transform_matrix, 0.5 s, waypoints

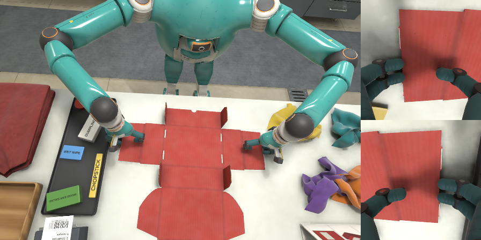R 549 -251 9, 2 13 -99, -3 -99 -13, 45, tips 0 -30 129, 12 32 132, -12 32 132. L 562 239 7, -1 -13 -99, -3 -99 13, 45, tips 0 31 130, 12 -32 132, -12 -32 132. Base. Camera 807 -104 742, -44 6 -90, -2 100 7
right matrix: 0.999 -0.035 0.017 0.549 -0.037 -0.990 0.133 -0.251 0.013 -0.134 -0.991 0.009; gripper: 0.045; thumb: 0.000 -0.030 0.129; index: 0.012 0.032 0.132; middle: -0.012 0.032 0.132
left matrix: 1.000 -0.029 -0.007 0.562 -0.030 -0.991 -0.130 0.239 -0.003 0.130 -0.992 0.007; gripper: 0.045; thumb: 0.000 0.031 0.130; index: 0.012 -0.032 0.132; middle: -0.012 -0.032 0.132
base: 0.000 0.000 0.000

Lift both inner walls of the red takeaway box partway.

right matrix: 0.999 -0.033 0.020 0.549 -0.035 -0.990 0.140 -0.235 0.015 -0.141 -0.990 0.045; gripper: 0.030; index: 0.012 0.027 0.130; middle: -0.012 0.026 0.130
left matrix: 0.999 -0.032 -0.006 0.561 -0.033 -0.990 -0.137 0.222 -0.002 0.138 -0.990 0.044; gripper: 0.031; index: 0.012 -0.026 0.130; middle: -0.012 -0.027 0.130
